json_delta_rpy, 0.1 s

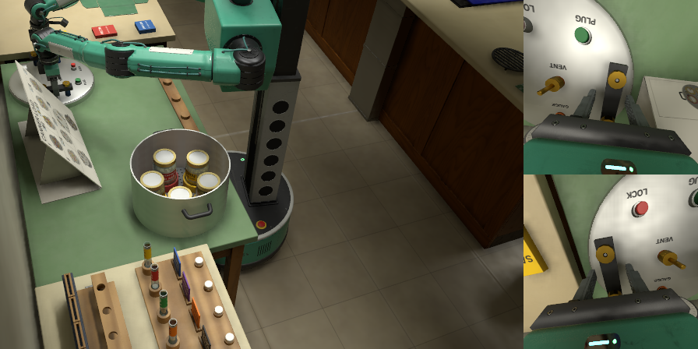R 753 -329 69, 0 0 -100, -18 98 0, 56. L 712 -111 70, -1 0 -100, -18 98 0, 56. Base. Camera 477 1646 1392, -24 -66 -71, -97 22 12

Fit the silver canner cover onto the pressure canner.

{"right": {"position": {"x": -0.1, "y": -0.1, "z": -4.2}}, "left": {"position": {"x": 0.1, "y": 0.1, "z": -4.2}}}
